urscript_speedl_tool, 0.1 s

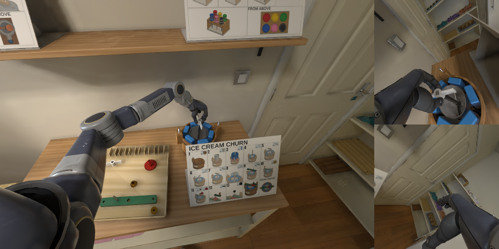R 474 318 118, 39 91 16, 53 -36 77, 96, tips 15 -12 123, 21 106 124, 4 106 125, -13 107 122, -28 104 102. L 63 521 571, 4 100 -2, -88 2 -47, 16, tips 15 -32 125, 24 -63 126, 7 -62 125, -10 -43 56, -22 -42 51. Base. Camera 1598, 0 69 72, 100 0 0

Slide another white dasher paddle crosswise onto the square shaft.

speedl(in_tool([0.000, 0.000, 0.000, 0.00, 0.00, 0.00]), a=5) # right
rq_move(0) # right
set_thumb([0.000, 0.000, 0.000]) # right
set_index([0.000, 0.000, 0.000]) # right
set_middle([0.000, 0.000, 0.000]) # right
set_ring([0.000, 0.000, 0.000]) # right
set_little([0.000, 0.000, 0.000]) # right
speedl(in_tool([-0.001, 0.000, 0.030, 0.00, 0.00, 0.00]), a=5) # left
rq_move(252) # left
set_thumb([0.000, 0.000, 0.000]) # left
set_index([0.000, 0.000, 0.000]) # left
set_middle([0.000, 0.000, 0.000]) # left
set_ring([0.000, 0.000, 0.000]) # left
set_little([0.000, 0.000, 0.000]) # left
set_base([0.000, 0.000, 0.00])
